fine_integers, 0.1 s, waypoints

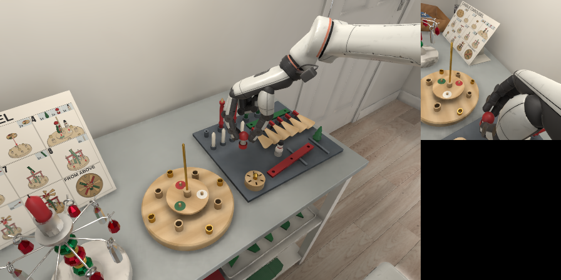R 587 43 165, -16 20 -97, 81 59 -1, 21, tips 21 46 176, 33 87 178, 8 89 178, -14 61 80, -31 59 72. Base. Camera 188 417 644, 61 -40 -68, -55 -84 1
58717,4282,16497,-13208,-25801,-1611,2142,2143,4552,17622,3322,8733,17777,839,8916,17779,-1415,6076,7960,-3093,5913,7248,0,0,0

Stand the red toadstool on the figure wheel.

59237,11540,16277,-11892,-26361,-1559,735,2166,5344,17423,3302,8470,17705,825,8451,17610,-1431,6080,7933,-3024,5892,7285,-1,0,-1
